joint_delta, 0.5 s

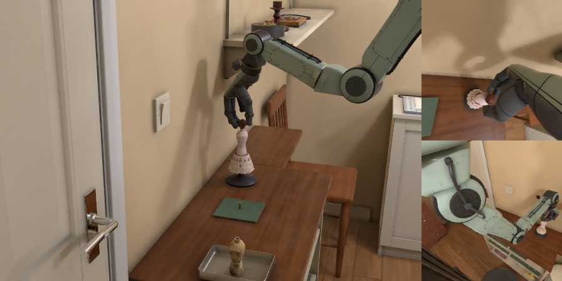R joints 15 22 89 -5 -95 16, 624 -140 211, -29 18 -94, 79 -51 -34, 35, tips 19 29 148, 30 83 150, 8 83 149, -13 48 77. Torso joints 830. Camera 219 1504 713, 28 -90 -32, -95 -30 1

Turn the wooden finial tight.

R527522464629504086499t500501500i500500500m500500500r500500502
